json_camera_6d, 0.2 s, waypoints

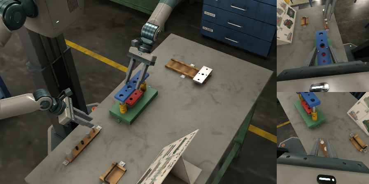R -219 136 1414, 63 41 67, 25 71 -66, 27. L -30 -37 1486, -33 92 23, -81 -40 43, 54. Base. Camera 1214, -6 -67 -74
{"right": {"position": [-0.219, 0.136, 1.414], "rotation": [0.740, -0.580, -0.341, 0.249, 0.707, -0.663], "gripper": 0.027}, "left": {"position": [-0.030, -0.037, 1.486], "rotation": [-0.483, 0.048, -0.874, -0.811, -0.400, 0.427], "gripper": 0.054}, "base": [0.000, 0.000, 0.000]}

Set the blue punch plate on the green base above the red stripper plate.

{"right": {"position": [-0.213, 0.148, 1.431], "rotation": [0.740, -0.580, -0.341, 0.249, 0.706, -0.663], "gripper": 0.027}, "left": {"position": [-0.028, -0.033, 1.492], "rotation": [-0.480, 0.041, -0.876, -0.811, -0.400, 0.426], "gripper": 0.042}, "base": [0.000, 0.000, 0.000]}
